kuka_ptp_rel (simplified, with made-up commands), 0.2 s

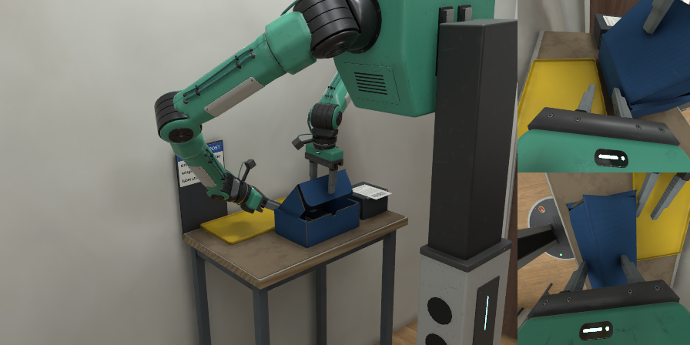R joints 75 12 -123 114 56 -67 24, 353 -2 150, 7 0 -100, 100 1 7, 64. L joints 56 32 -111 73 -22 43 56, 472 70 65, -26 -83 -50, -95 30 -1, 34. Torso joints 921. Base. Camera -746 1044 699, 76 -57 -32, -61 -79 -4

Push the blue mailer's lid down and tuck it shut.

R: PTP_REL {A1 -1.21, A2 -1.29, A3 -1.59, A4 1.01, A5 -7.53, A6 -3.37, A7 5.42}
R: GRIP(60.8)
L: PTP_REL {A1 -0.02, A2 -0.02, A3 0.01, A4 -0.07, A5 0.01, A6 0.05, A7 -0.01}
L: GRIP(33.9)
